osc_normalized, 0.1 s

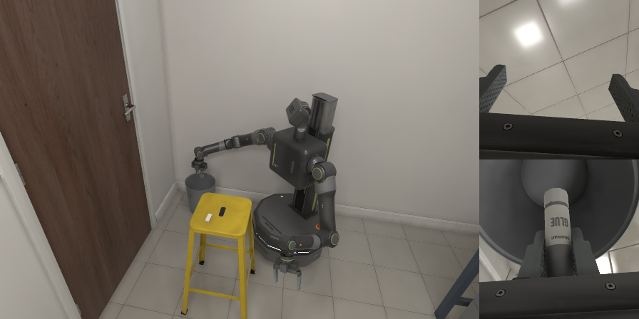R 366 -639 342, 0 0 -100, -54 84 0, 24. L 465 440 388, 19 37 -91, -36 89 29, 110. Camera 1212 1014 1660, -50 -68 -53, -82 57 4

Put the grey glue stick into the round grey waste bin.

[-0.032, -0.031, -0.073, 0.000, 0.000, 0.000, 0.68, 0.000, 0.000, 0.000, 0.000, 0.000, 0.000, -1.00]
